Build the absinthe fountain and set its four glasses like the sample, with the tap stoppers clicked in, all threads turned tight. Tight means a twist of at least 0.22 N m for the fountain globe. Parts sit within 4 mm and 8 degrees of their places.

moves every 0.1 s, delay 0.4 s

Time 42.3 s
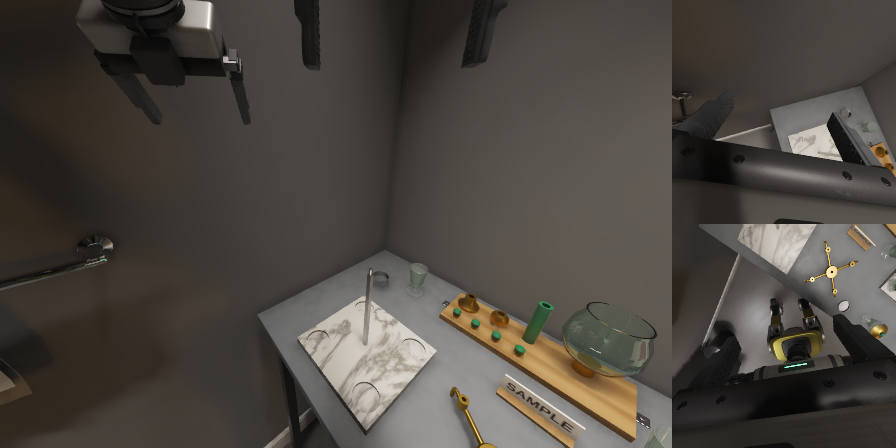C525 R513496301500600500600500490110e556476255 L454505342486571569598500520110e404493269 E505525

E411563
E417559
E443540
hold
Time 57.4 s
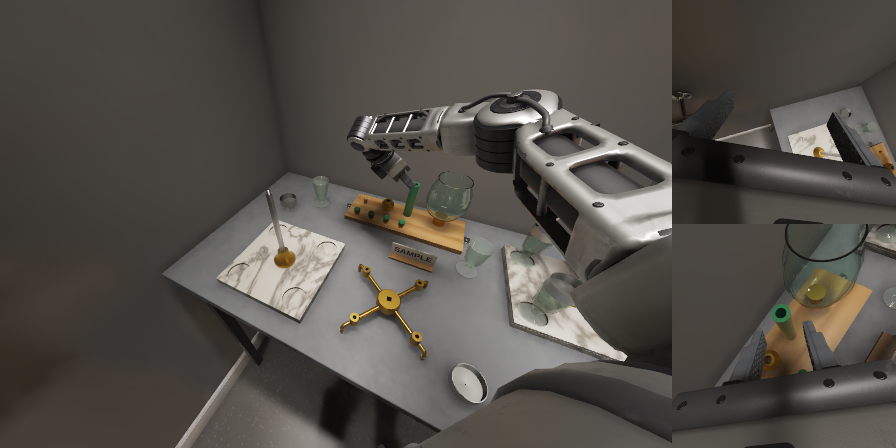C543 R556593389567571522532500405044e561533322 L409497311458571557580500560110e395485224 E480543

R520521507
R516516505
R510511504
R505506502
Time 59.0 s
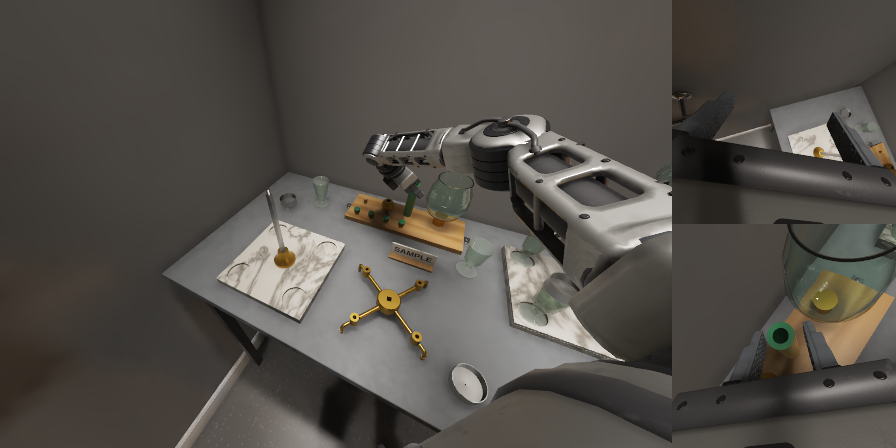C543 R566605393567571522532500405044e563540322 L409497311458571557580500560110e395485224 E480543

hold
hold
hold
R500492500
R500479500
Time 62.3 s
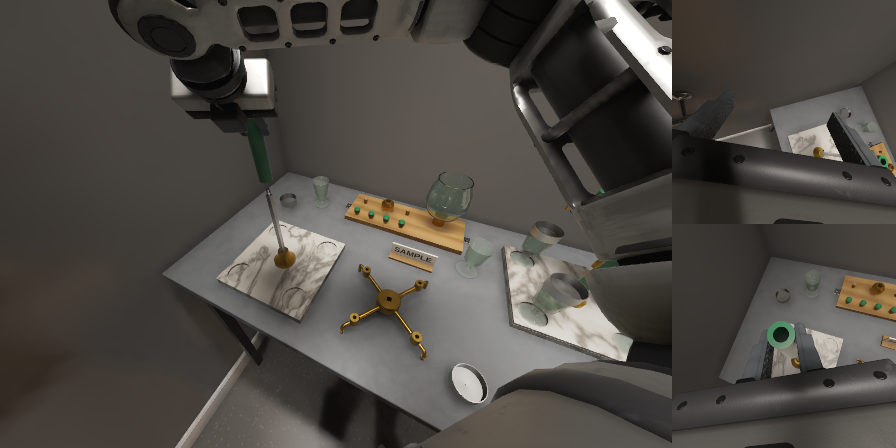C543 R468541346496571571600500506026e542500313 L409497311458571557580500560110e395485224 E480543

R500502500
R501504499500500499500
R501509499
R500514500
R500519500
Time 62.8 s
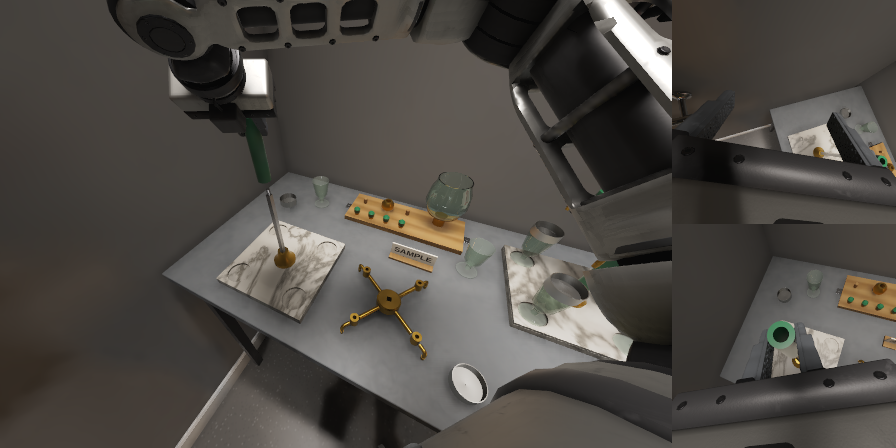C543 R468541346495571571600500507026e542500313 L409497311458571557580500560110e395485224 E480543

R500524500
R500535500
R500545500e497518507
R500550500e494519506
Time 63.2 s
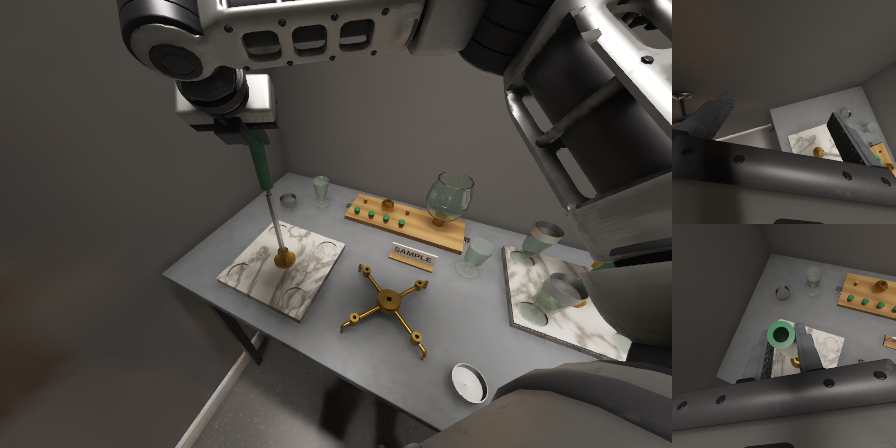C543 R468545346496571571600499507026e542502314 L409497311458571557580500560110e395485224 E480543

R500551499e493521506
R500551499
R500550500
R500545500
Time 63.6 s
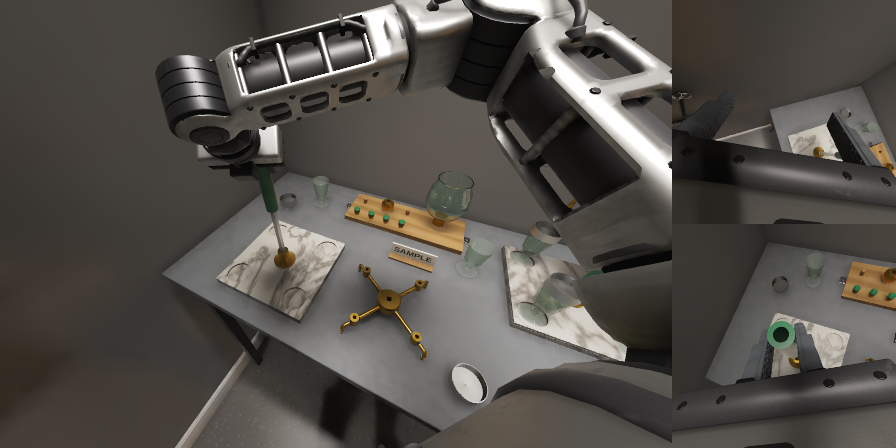C543 R468562346496571571600499507026e541508316 L409497311458571557580500560110e395485224 E480543

R500539499e492519502
R500527499e495513501
R500515500e498509501
R500506500e501505501
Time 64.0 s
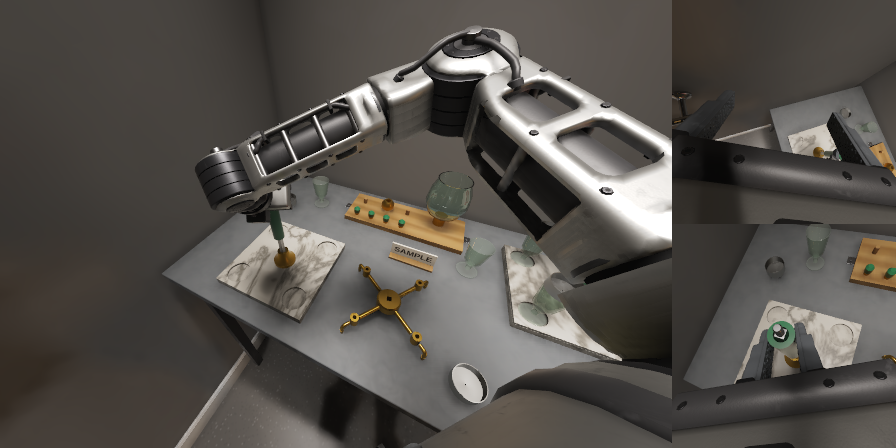C543 R468583346496571571600499506026e537519319 L409497311458571557580500560110e395485224 E480543

hold
hold
R500500500
R500500500500500500534
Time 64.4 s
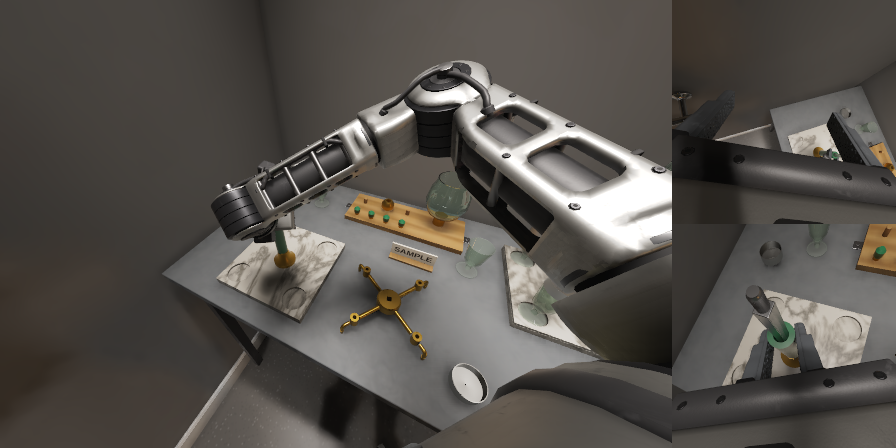C543 R468594346496571571600499507026e535526320 L409497311458571557580500560110e395485224 E480543

hold
hold
hold
R500498498
R501488488
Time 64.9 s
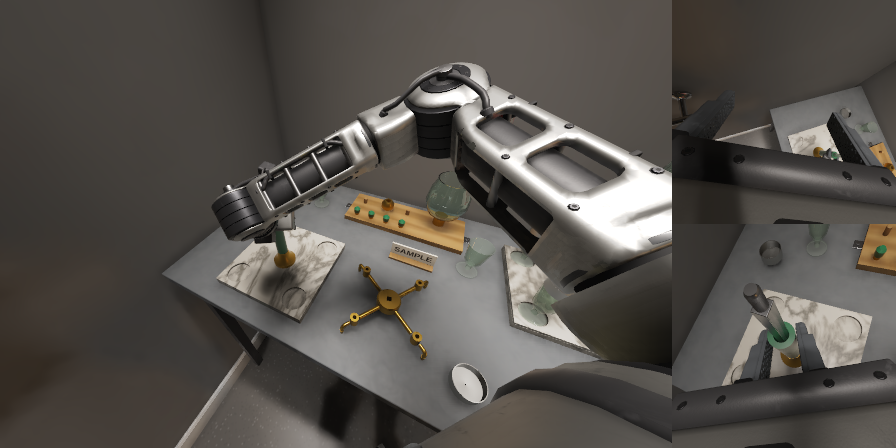C543 R468594346496571571600499507043e535526320 L409497311458571557580500560110e395485224 E480543

R504478478
R513477476500498500500e511480499
R524484482499496500500
R538494494499495500500
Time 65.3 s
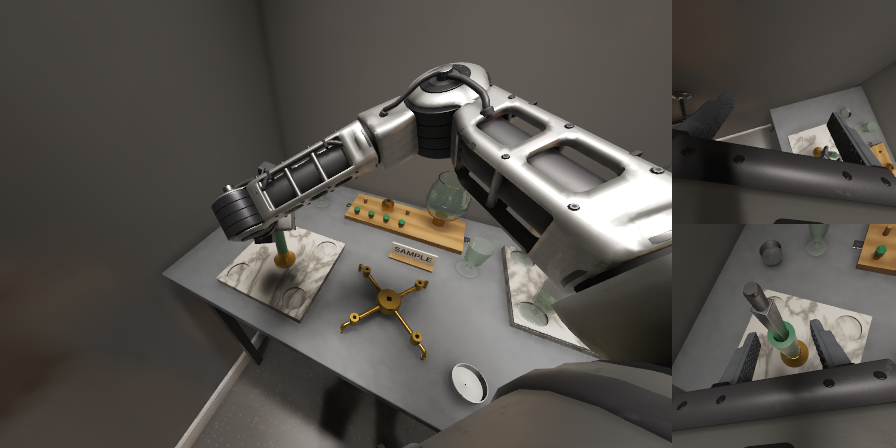C543 R468593346496571571600499507060e535526320 L409497311458571557580500560110e395485224 E480543

R547502505499496500500
R549509515499497500500e553500501
R546514523e551503498
R542516529e547508496
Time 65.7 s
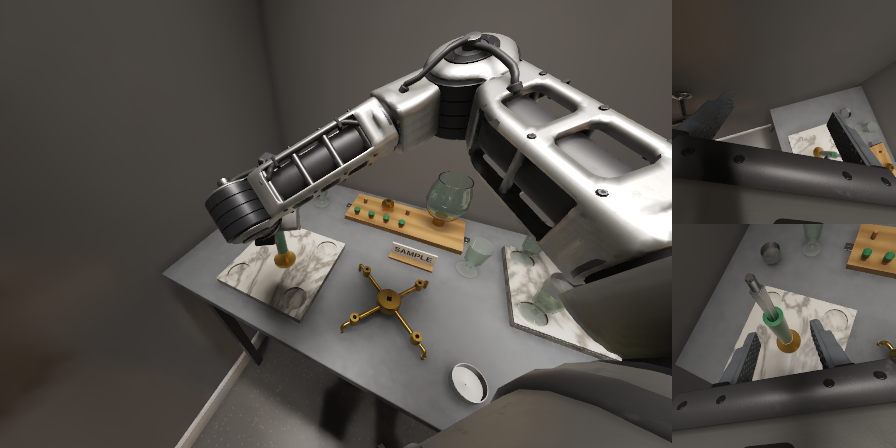C543 R473585337493571570600500510060e540519320 L409497311458571557580500560110e395485225 E480543

R539518533e541510494
R536519537500501500500e534510493
R534519539501502500500e530513493
R533518539501502500500e530520492
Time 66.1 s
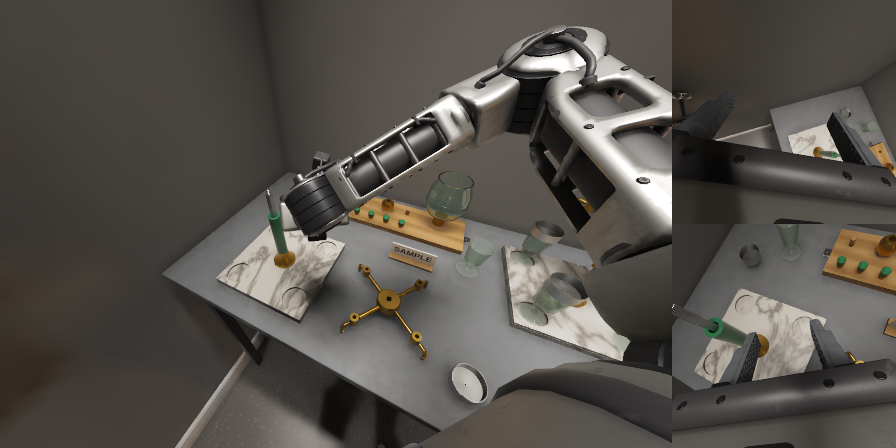C543 R493588342490572569599500515060e562519320 L409497311458571557580500560110e395485224 E480543

R534518538500502500500
R536517537500503500500
R537516535
R540516532501502500500e521516490
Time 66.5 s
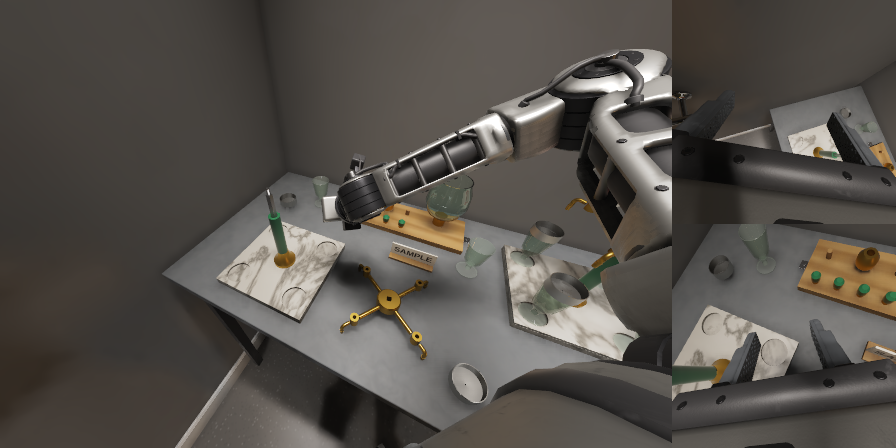C543 R509596357491571570599500513060e578524317 L409497311458571557580500560110e395485224 E480543

R542516531501502500500
R543517530
R541517529500501500500
R533515526500502500500
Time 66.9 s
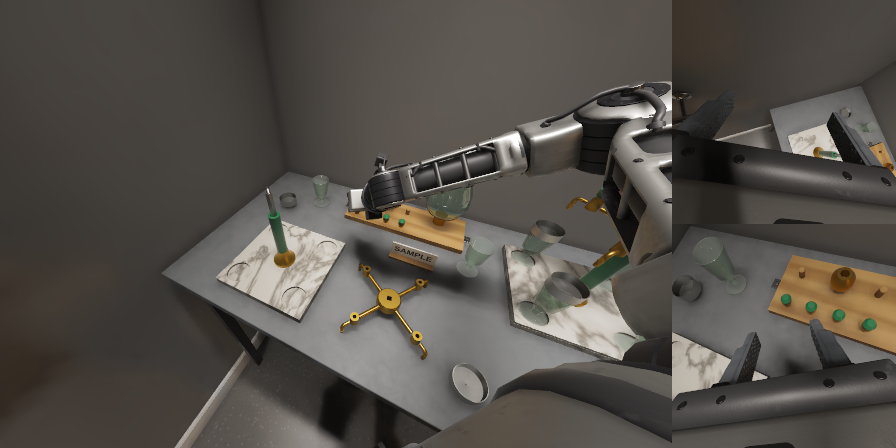C543 R524603373493571570599500510060e588530313 L409497311458571557580500560110e395485224 E480543

R522513521e497503502
R510507513
hold
hold
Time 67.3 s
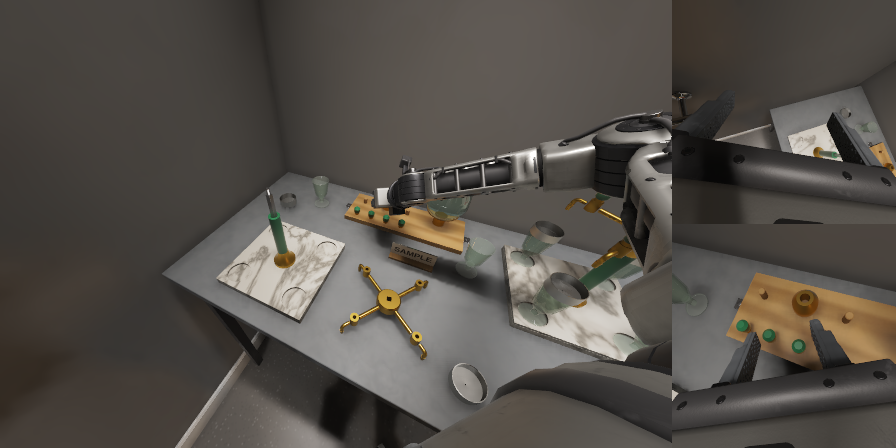C543 R542611386494571570600500508060e595536309 L409497311458571557580500560110e395485224 E480543

hold
R500508508
R499516516
R498520520
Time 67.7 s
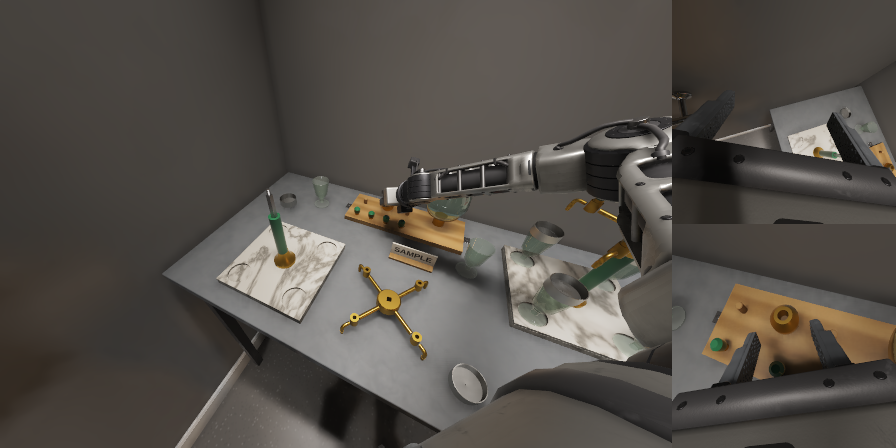C543 R549614392495571570600500507060e595537310 L409498311458571557580500560110e395485224 E480543

R498519519
R498515515
R499510510
R500504505
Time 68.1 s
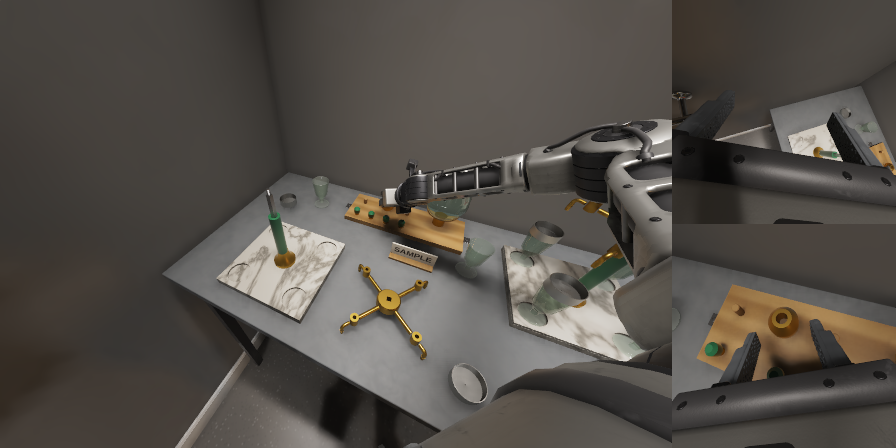C543 R548618395495571570600500507060e592539312 L409497311458571557580500560110e395485224 E480543

hold
R500500500
hold
R500500500500500500471
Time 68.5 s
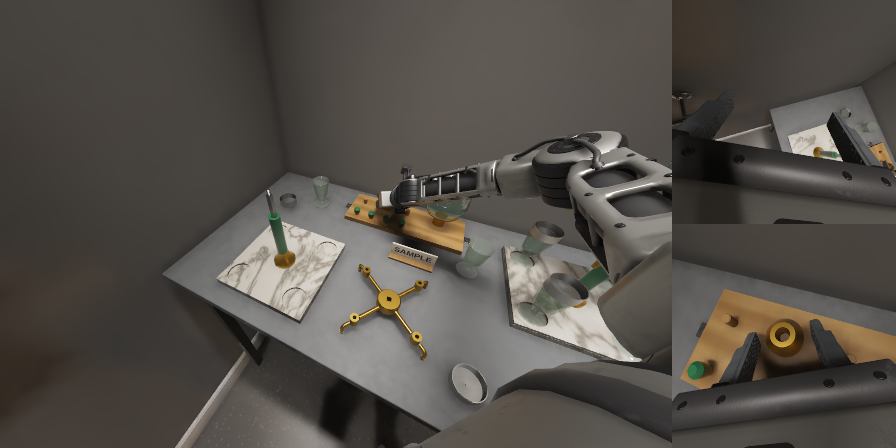C543 R548624402495571570600500507060e585543315 L409497311458571557580500560110e395485224 E480543

hold
hold
hold
R500497500
R500486500
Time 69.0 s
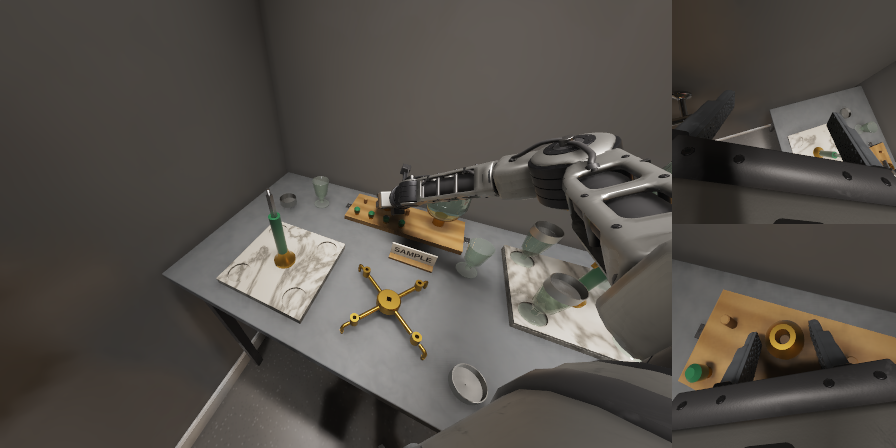C543 R548625402495571570600500507042e584544315 L409497311458571557580500560110e395485224 E480543

R499473499500499500500e512487495
R489464493500495500500
R478462485500490500500
R467463478500487500500
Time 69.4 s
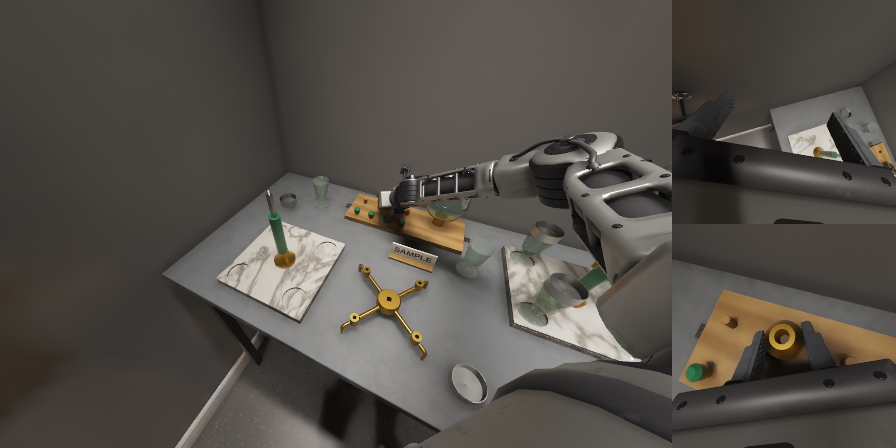C543 R548624402495571570600500507041e584544315 L409497311458571557580500560110e395485224 E480543

R462467474500487500500
R459470473500488500500e502484498
R459472472500488500500e500485499
R459472471500487500500e499485499
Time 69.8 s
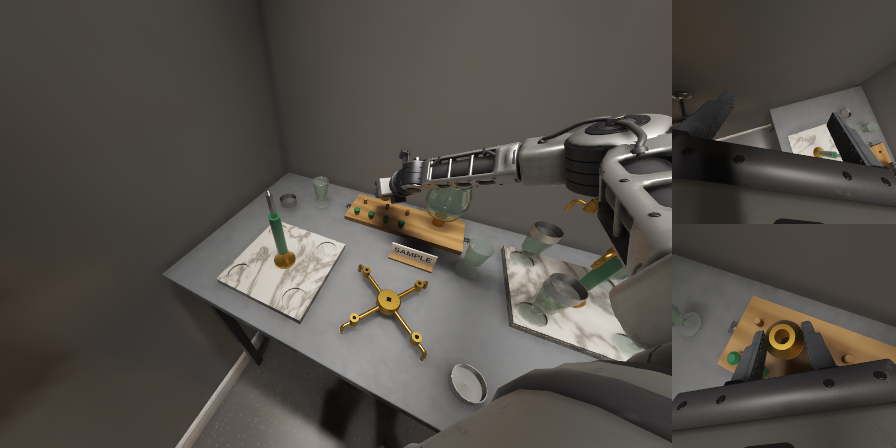C543 R542609398488571570599500517041e590537313 L409498311458571557580500560110e395486224 E480543

R459471471500487501500e495485501
R460471472500487500500
R460469472500487500500
R461468472500487500500
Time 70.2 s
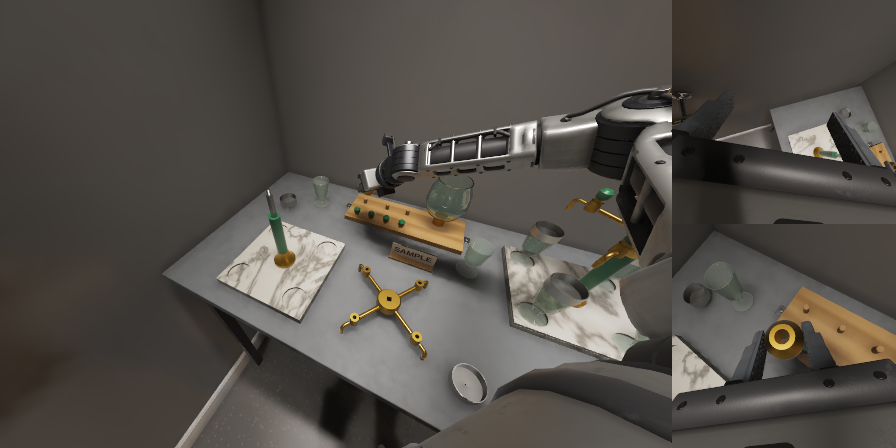C543 R524596386476571566594500535041e592530311 L409497311458571557580500560110e395485224 E480543

R461467473500487501500e489482502
R462467473500487501500e486481502
R462468472500487500500e485481502
R461469472500487500500e483482502
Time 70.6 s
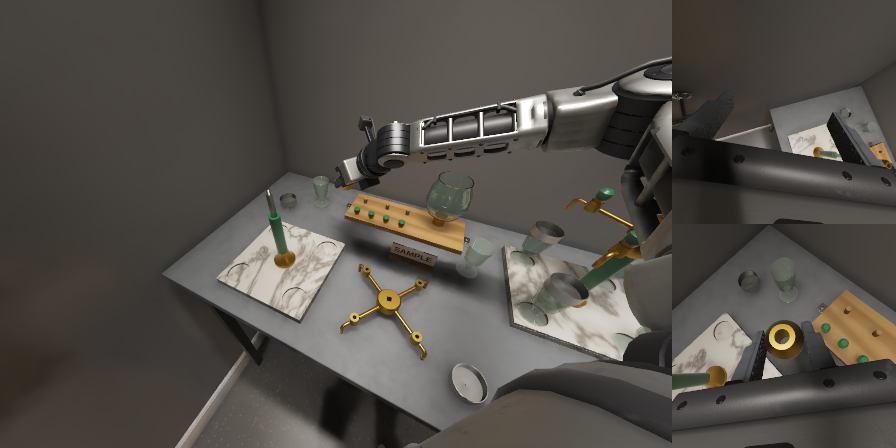C543 R507583374464571560585500552041e590524312 L409497311458571557580500560110e395485224 E480543

R459471471500487500500e480483503
R458477470500488500500e476486504
R457482470500488500500e474488505
R462491473500489500500e475492505
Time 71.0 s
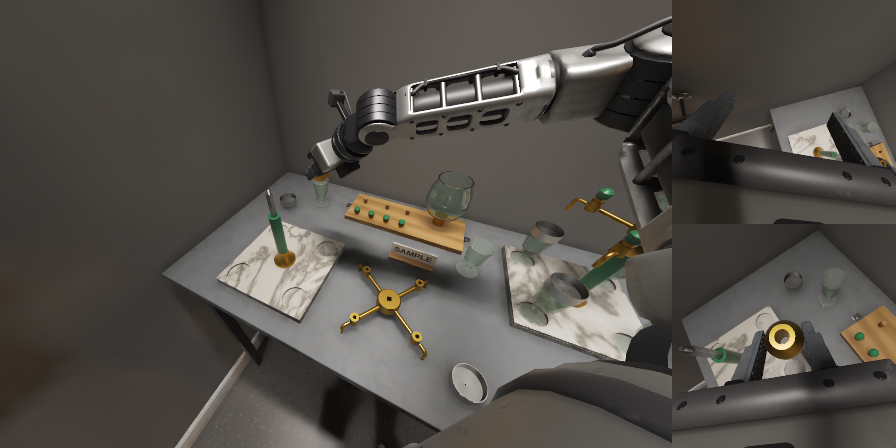C543 R490569362452571552574500567041e585516313 L409497311458571557580500560110e395485224 E480543

R470498478500491500500e479496504
R483501488e488498502
R495500496
hold
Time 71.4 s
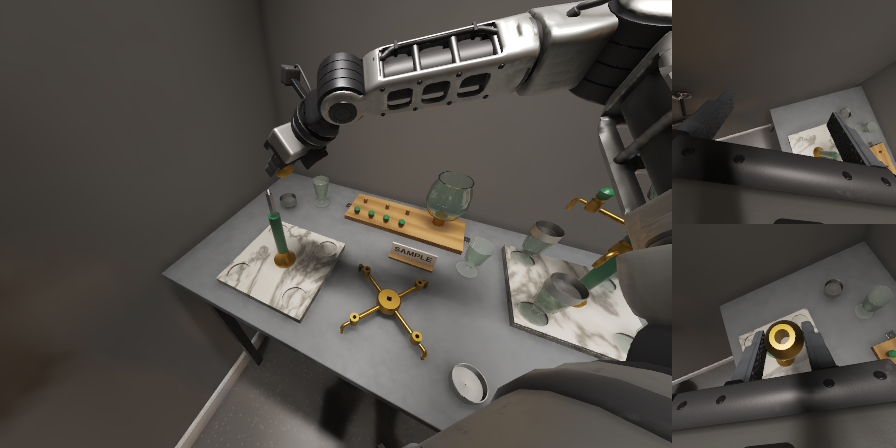C543 R472560350444571543560500580041e575509314 L409497311458571557580500560110e395485224 E480543

hold
hold
hold
hold
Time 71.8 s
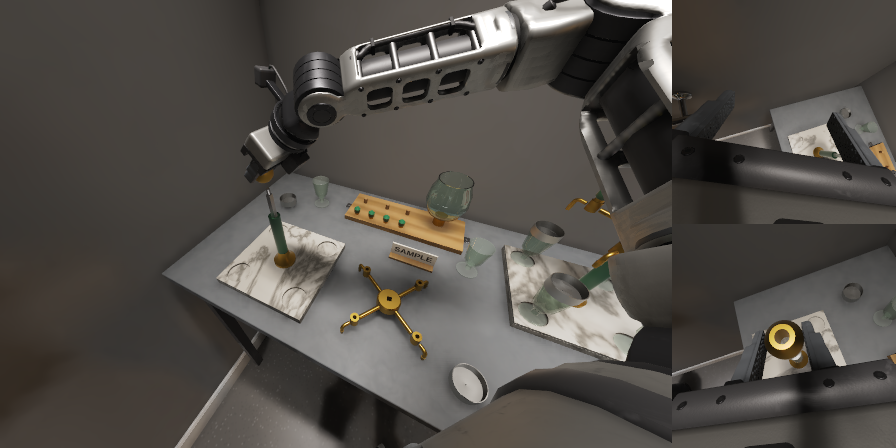C543 R466560345442571539556500583041e568508315 L409497311458571557580500560110e395485224 E480543

R501500501
hold
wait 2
R500501499
R500504499
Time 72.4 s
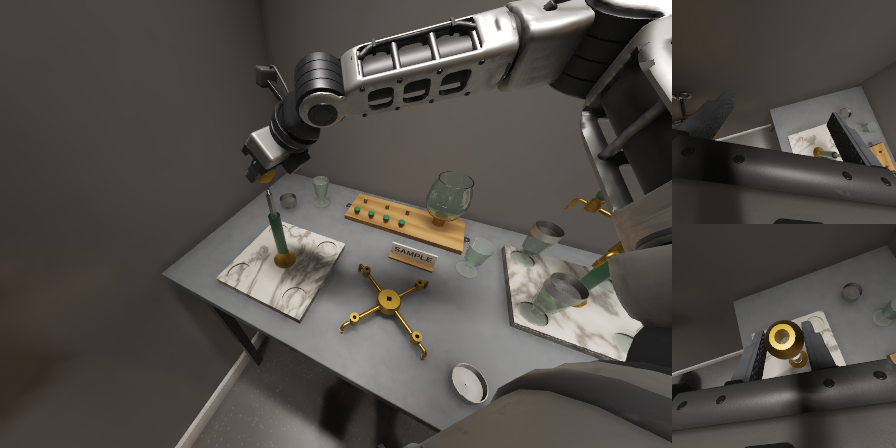C543 R466560345442571540556500583041e569508315 L409497311458571557580500560110e395485224 E480543

R501510499
R500515500500499501500
R500522500
R500528500
R500535499
R500538499e494518506
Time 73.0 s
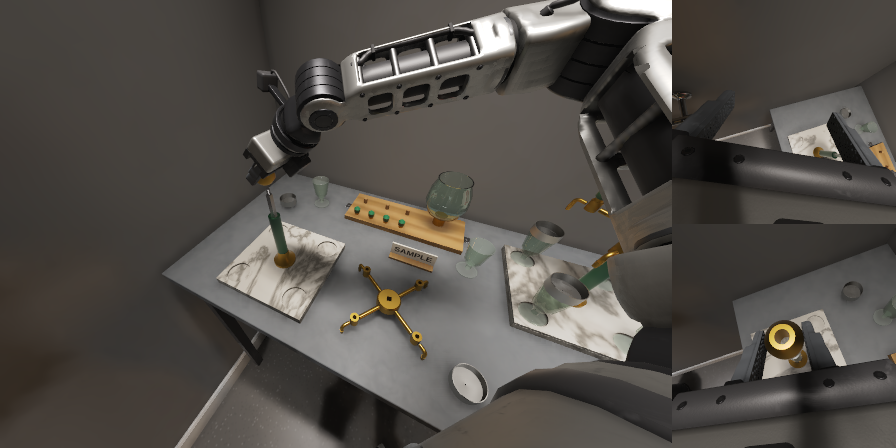C543 R466562345442571540556500583041e569509316 L409497311458571557580500560110e395485224 E480543

R500531500e495516505
R500518500e497511503
R501507500
hold
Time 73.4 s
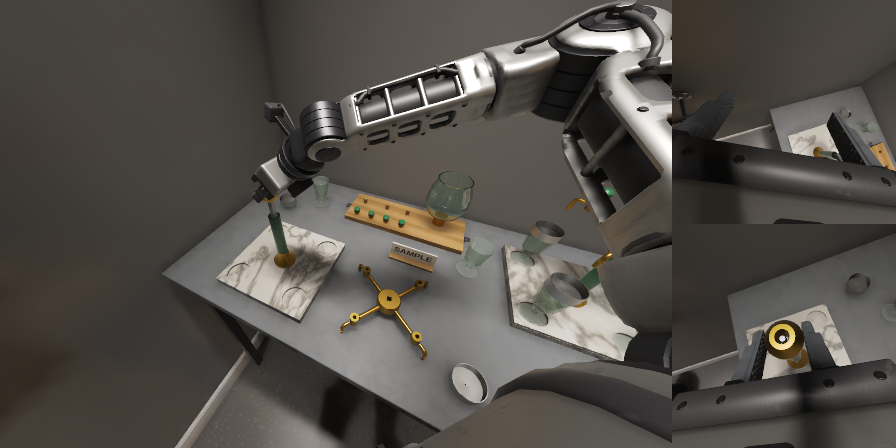C543 R466574345441570539555500583041e568516318 L409497311458571557580500560110e395485224 E480543

hold
R500500500
R500500500500500499531
hold
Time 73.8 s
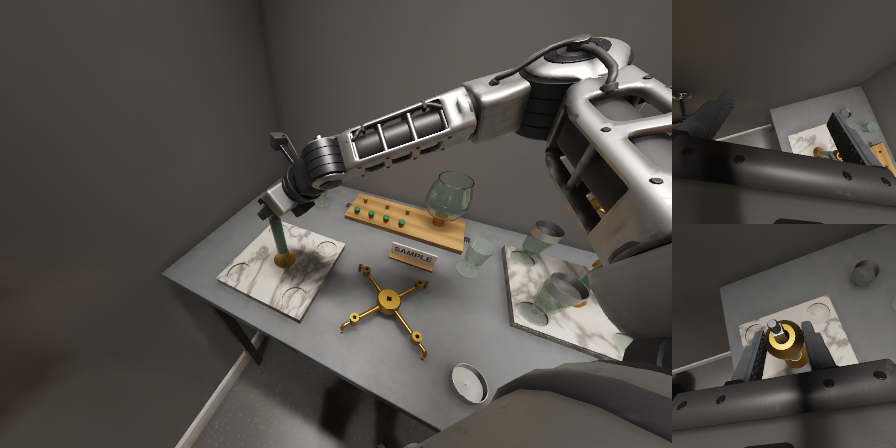C543 R466583345441570539555500583041e567520320 L409497311458571557580500560110e395485224 E480543

hold
hold
R502498499
R510488493
R521479487
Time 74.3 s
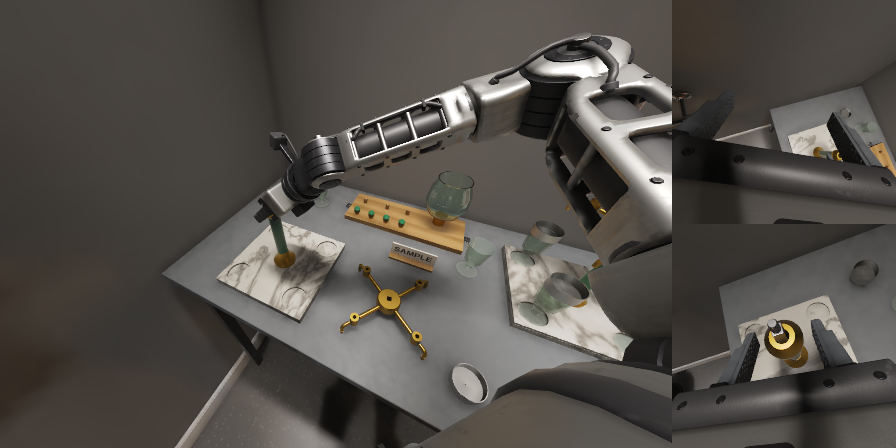C543 R466583345441571539555500583073e566520320 L409497311458571557580500560110e395485224 E480543

R531485483498498498500
R538498483497496495500
R542510484496495494500
R545517484496495495500e538502483
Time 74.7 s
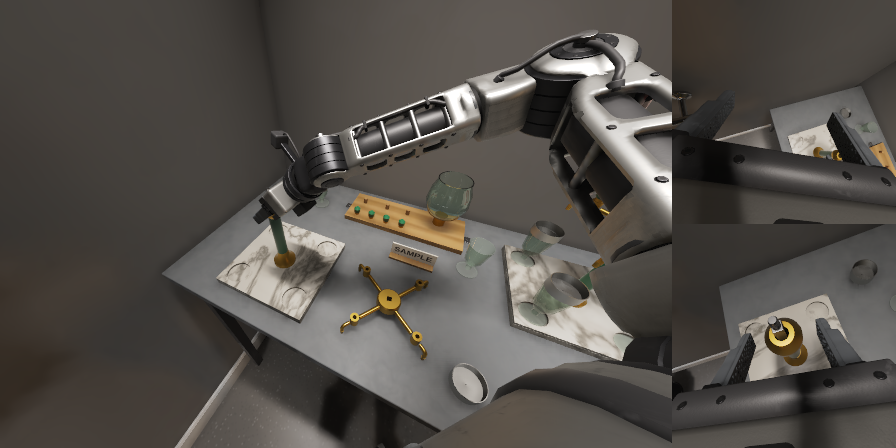C543 R468581344441571539555500583072e569519319 L409497311458571557580500560110e395485224 E480543

R546521483497494496500
R546522483498494496500e543518478
R545522483498494496500e543526475
R544523483499495497500e542530470
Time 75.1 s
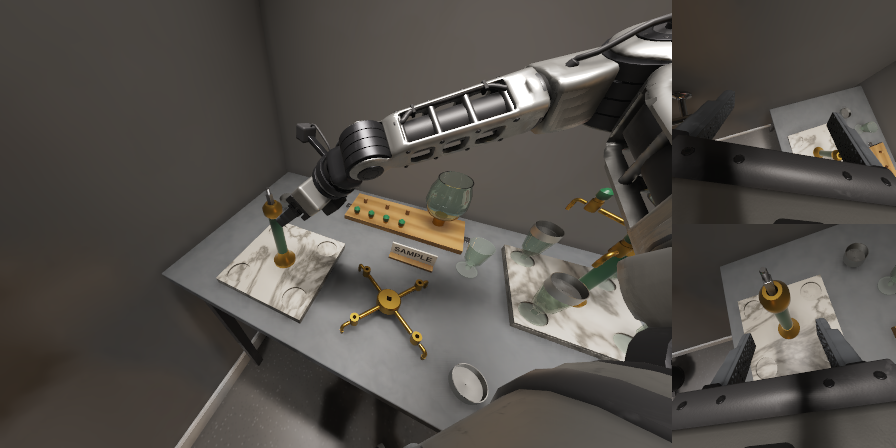C543 R483579337443575534551500586072e583516314 L409497311458571557580500560110e395485224 E480543

R543524482499495498500e539528465
R542524481499494498500e536526461
R539526479500494499500e531522458
R538529479500495499500e527518457
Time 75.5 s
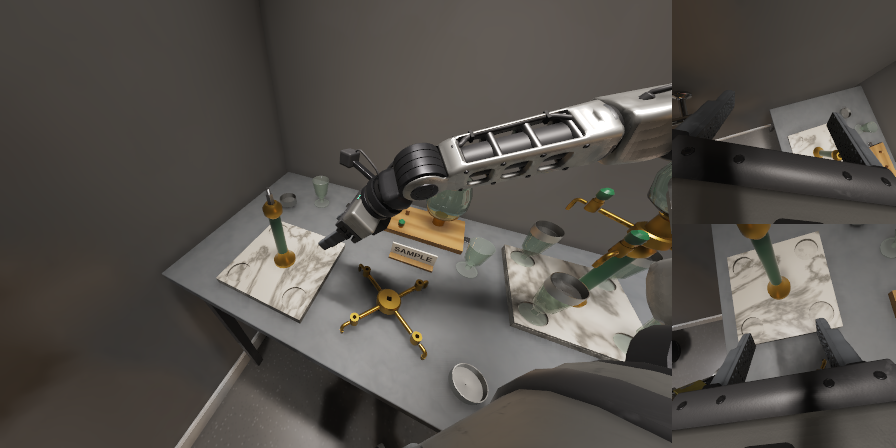C543 R503588330445579526544500590072e601523304 L409497311458571557580500560110e395485224 E480543

R536531478500496499500e521514459
R533531478500497499500e517509464
R526528480500498498500e511503474
R520523484e507499484
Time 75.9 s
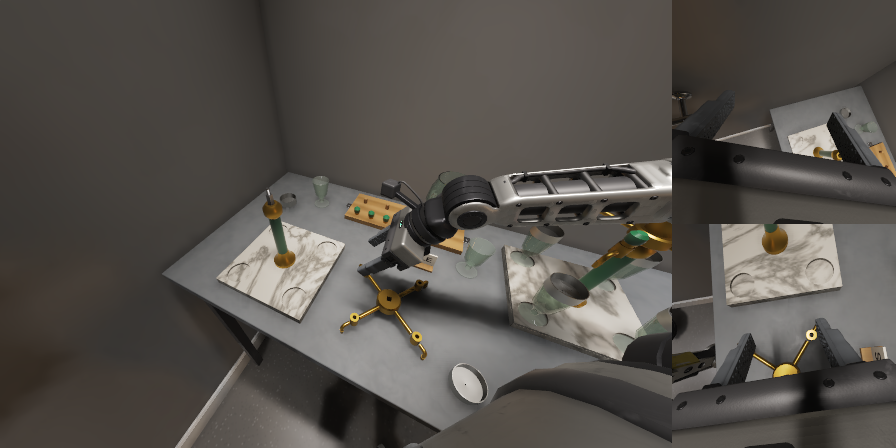C543 R521599321445580521536500593072e617535287 L409497311458571557580500560110e395485224 E480543

R510513491
R504505497
hold
R500500501499500500500
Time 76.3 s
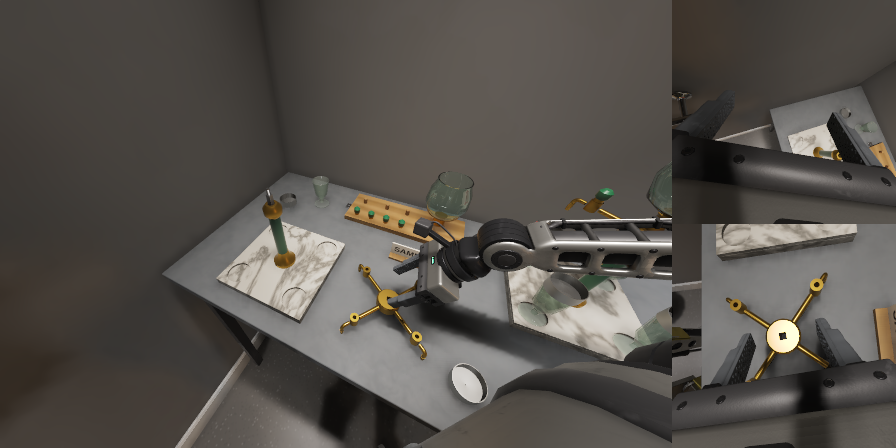C543 R534612312445581519532500595072e624539271 L409497311458571557580500560110e395485224 E480543

hold
hold
R491513503
R483525506
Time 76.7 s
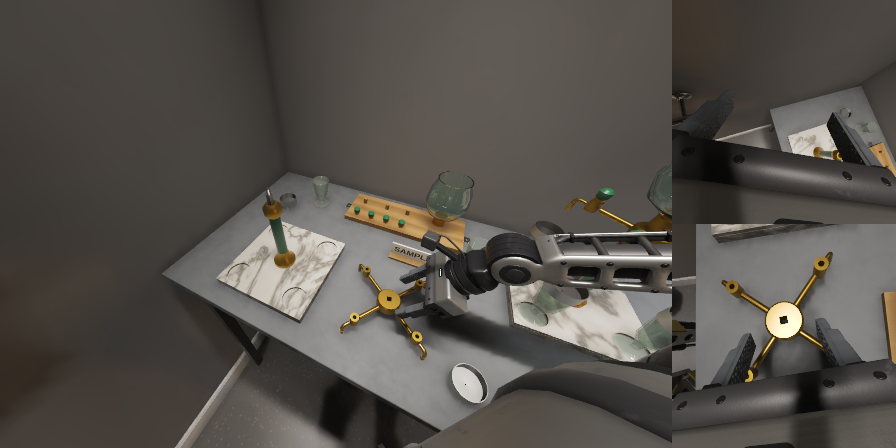C543 R537615309445582519532499595072e625538269 L409497311458571557580500560110e395485224 E480543

R482526505
R487518503
R493509501
hold
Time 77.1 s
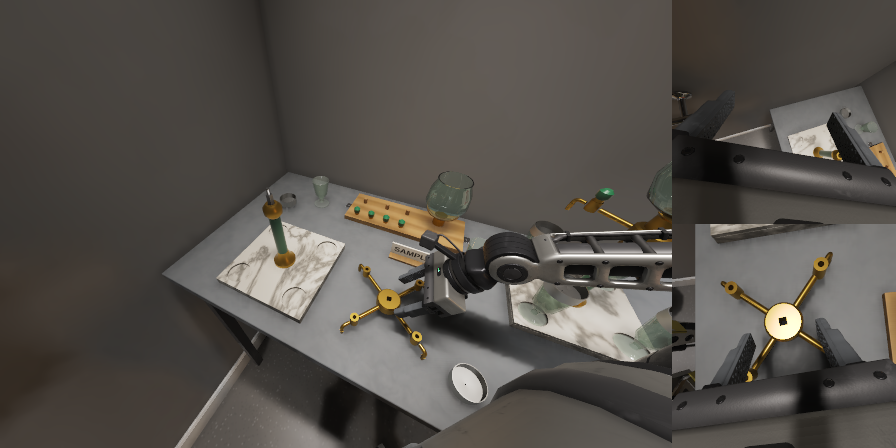C543 R536617310445582518532500595072e623539273 L409497311458571557580500560110e395485225 E480543

hold
hold
R500500500500500500471
hold
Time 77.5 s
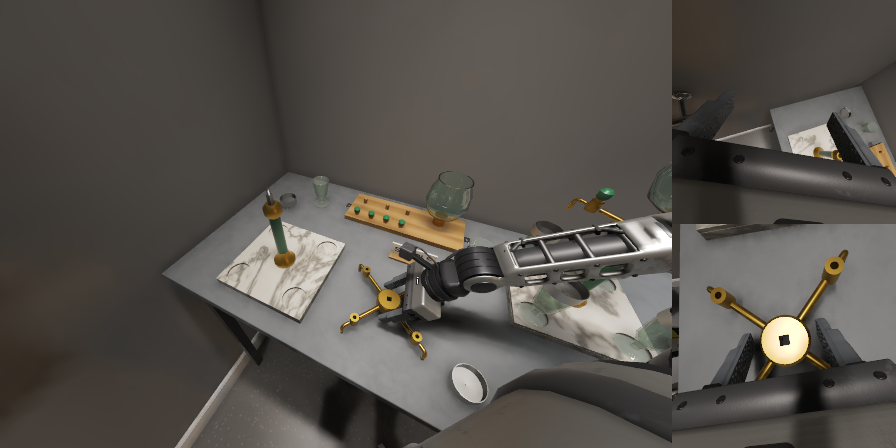C543 R530625312445582518532500595072e618541285 L409497311458571557580500560110e395485224 E480543

hold
hold
R501495500
R501486501
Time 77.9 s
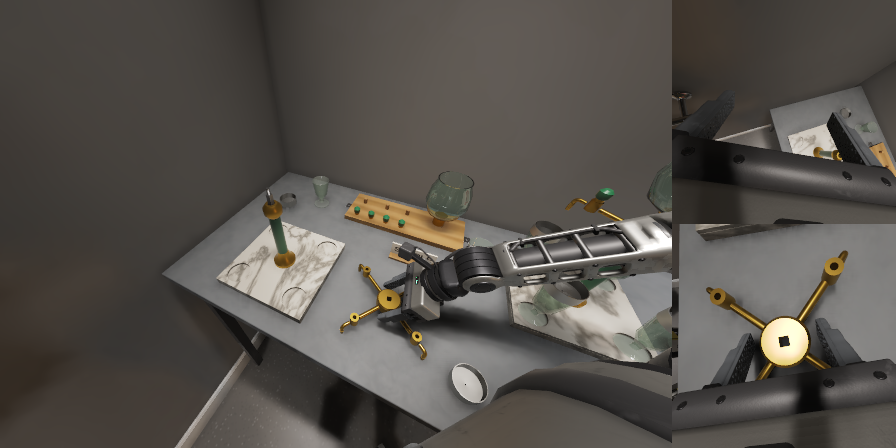C543 R530625312445582518532500595058e618541285 L409497311458571557580500560110e395485224 E480543

R498472503501499500500
R495459505501498500500
R491453509500498500500
R487451513
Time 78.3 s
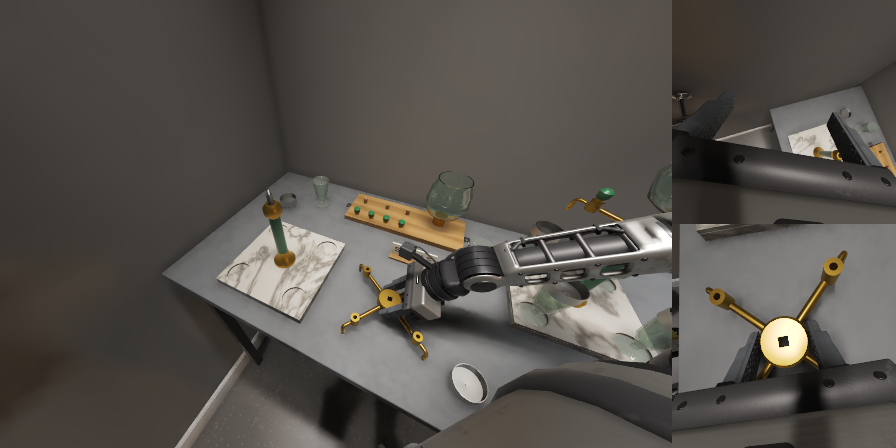C543 R530624312446582518532500595053e618540284 L409497311458571557580500560110e395485224 E480543

R481452517500499500500
R476454519500499499500
R471458520499501498500
R466461519499502498500
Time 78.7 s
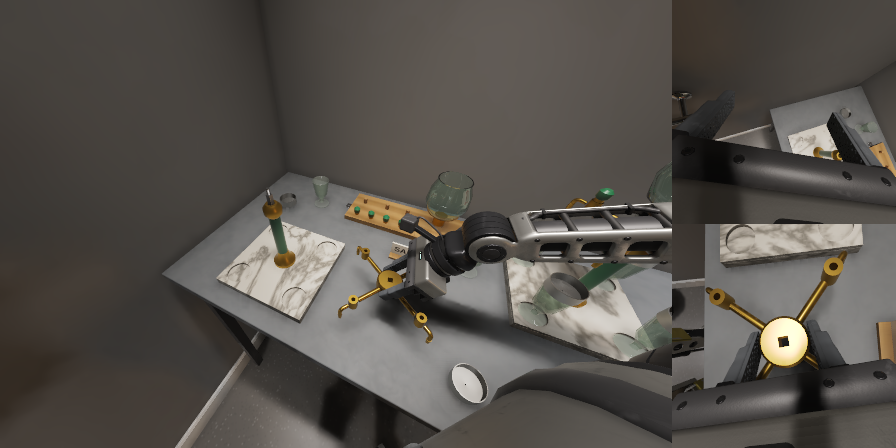C543 R528607315446582517530500595053e621538279 L409497311458571557580500560110e395485224 E480543

R462465518500503498500
R459469518500504498500
R456471517500505498500e456477536
R455473516500505499500e454478531
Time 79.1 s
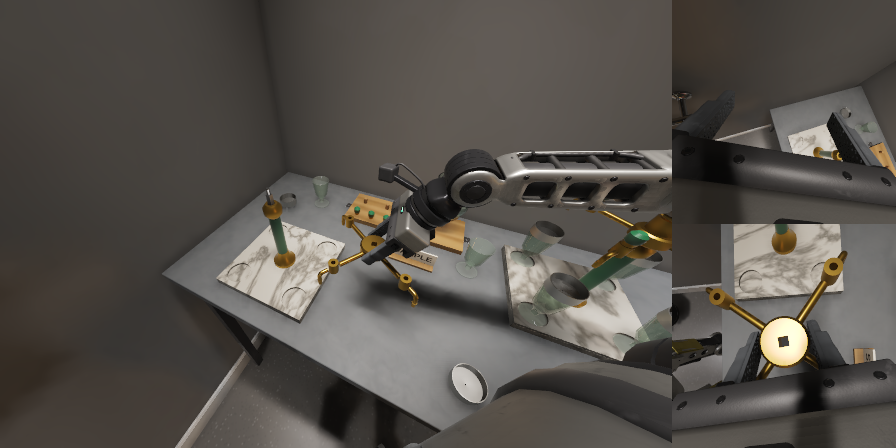C543 R517588323448584516530501595053e615534289 L409497311458571557580500560110e395485224 E480543

R454474516500505501500e455481525
R454474517501504503500e459483519
R454475520502504504500
R454477522502504504500
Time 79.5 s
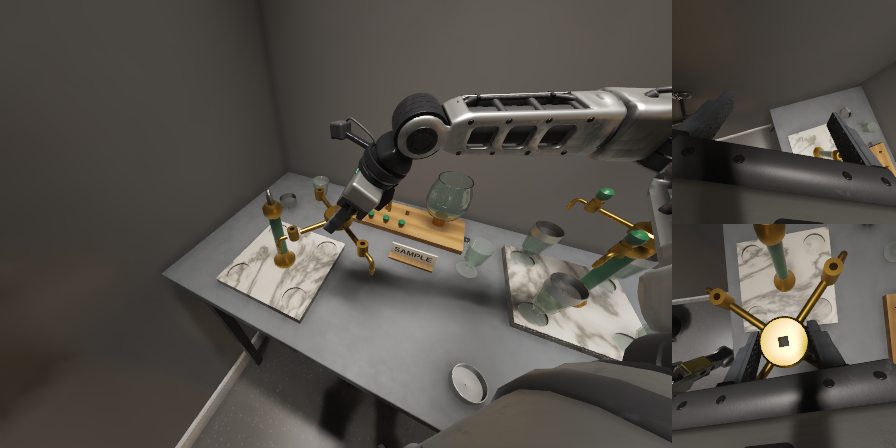C543 R499575330452586519536500593053e599526306 L409497311458571557580500560110e395485224 E480543

R458484521502503504500
R464493518501502503500
R476499512501502502500
R489500505
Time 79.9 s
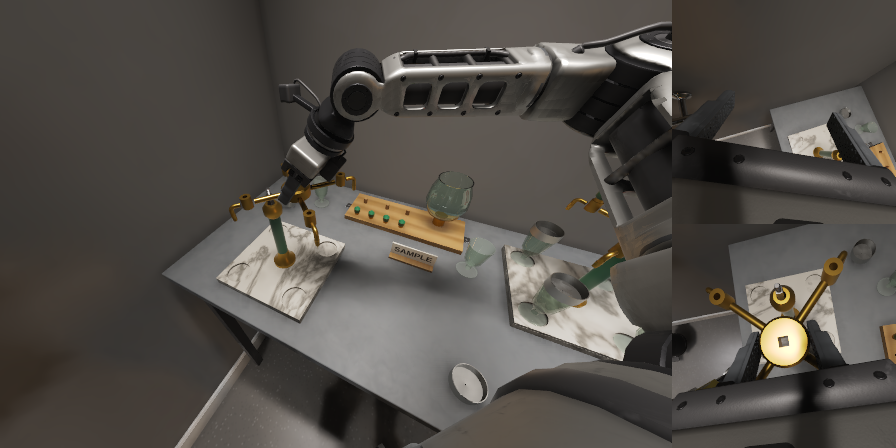C543 R479565339450584523542500591053e580519315 L409497311458571557580500560110e395485224 E480543

hold
hold
hold
hold
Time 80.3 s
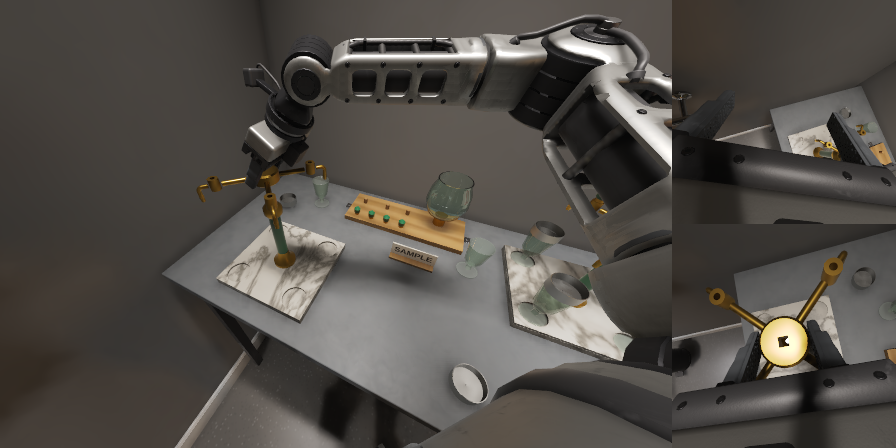C543 R466563345448582525545501589053e566518319 L409497311458571557580500560110e395485224 E480543

R501501500
R501504500
R501510500
R500515500
R500520499e501505501
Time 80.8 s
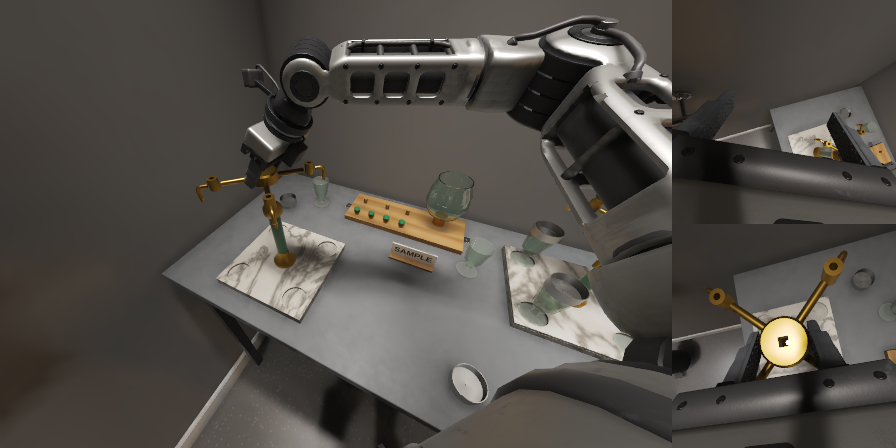C543 R466563345448582526545500589053e565518319 L409497311458571557580500560110e395485224 E480543

R501523499
R501521499
R501516500
R501508500
